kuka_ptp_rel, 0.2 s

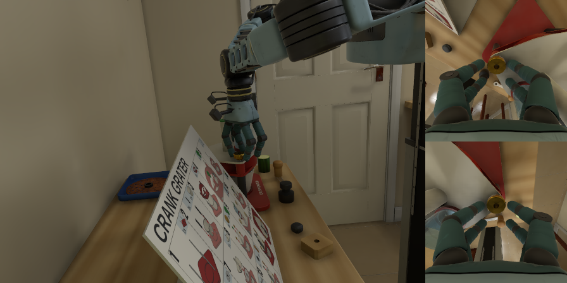R joints 91 43 -113 111 -98 69 -11, 416 -150 156, 0 0 -100, -17 -99 0, 36, tips 19 -26 131, 19 26 131, -19 26 131, -19 -25 131. L joints 77 22 -97 97 -103 80 24, 423 25 156, -1 0 -100, 60 -80 0, 36, tips 19 26 131, 19 -26 131, -19 -26 131, -19 25 131. Torso joints 808. Base. Camera 481 814 414, 2 -96 -27, -99 0 -10

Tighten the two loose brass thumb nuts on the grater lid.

R: PTP_REL {A1 0.45, A2 0.99, A3 -0.49, A4 -0.30, A5 0.35, A6 -0.28, A7 -26.87}
R: GRIP(35.6)
L: PTP_REL {A1 -1.45, A2 -0.99, A3 1.87, A4 -2.10, A5 -1.20, A6 1.11, A7 23.61}
L: GRIP(35.7)
